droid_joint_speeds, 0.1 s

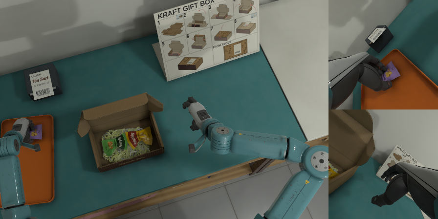R joints 135 60 -115 125 49 -57 84, 596 -220 133, 28 13 -95, 96 -2 28, 62, tips 15 9 125, 21 85 125, 4 85 125. L joints 84 35 -41 54 55 -67 -3, 749 364 22, 0 0 -100, -99 14 0, 33, tips 15 -25 125, 23 -74 126, 3 -73 126. Torso joints 136. Base. Camera 180 9 1338, 36 -12 -93, -30 -95 0

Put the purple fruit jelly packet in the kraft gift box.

[0.00, 0.00, 0.00, 0.00, 0.00, 0.00, 0.00, 0.36, 0.000, 0.000, 0.000, 0.000, 0.000, 0.000, 0.000, 0.000, 0.000, 0.00, 0.00, 0.00, 0.00, 0.00, 0.00, 0.00, 0.77, 0.003, -0.033, -0.002, -0.007, 0.024, 0.003, 0.001, 0.030, -0.005, 0.000, 0.000, 0.000, 0.00]
